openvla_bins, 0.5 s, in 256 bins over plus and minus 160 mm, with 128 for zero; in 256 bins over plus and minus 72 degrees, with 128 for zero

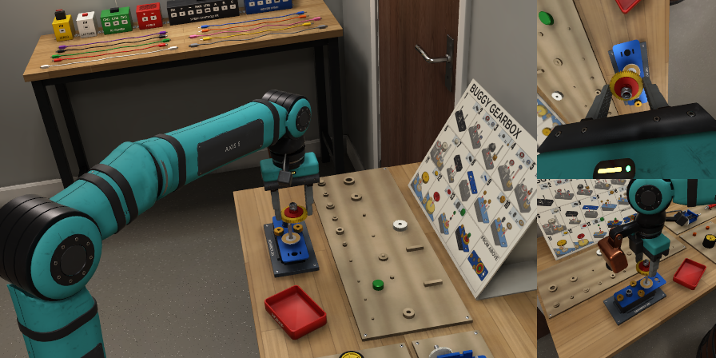R 52 66 1401, 10 84 53, -99 16 -6, 54. Camera 928, -10 -84 -53

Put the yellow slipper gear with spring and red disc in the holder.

201 153 144 128 128 128 103
